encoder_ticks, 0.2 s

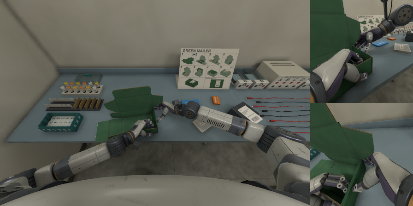R joints 43 43 -73 104 60 -26 60, 487 -6 66, -23 73 -64, 97 24 -7, 90, tips 12 -7 124, 21 98 126, 4 99 125, -13 99 122, -27 97 106. L joints 9 44 -60 121 -18 -30 90, 396 20 38, 17 -63 -75, -93 15 -34, 27, tips 16 -24 125, 21 -64 124, 4 -67 125, -12 -63 122, -27 -64 109. Torso joints 732. Base. Head 0 52. Camera 124 0 637, 62 0 -79, 0 -100 0
2538,2537,1217,3227,2726,1755,2728,90,12,-7,124,21,98,126,4,99,125,-13,99,122,-27,97,106,2155,2552,1364,3430,1847,1712,3076,27,16,-24,125,21,-64,124,4,-67,125,-12,-63,122,-27,-64,109,732,0,0,2048,2047,2639

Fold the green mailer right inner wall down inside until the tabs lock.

2440,2526,1311,3264,2547,1704,2901,86,16,-4,125,21,96,126,3,99,125,-12,95,122,-27,96,107,2154,2545,1361,3418,1846,1720,3076,25,15,-27,125,21,-67,125,4,-66,125,-12,-63,122,-27,-64,109,732,0,0,2048,2046,2639
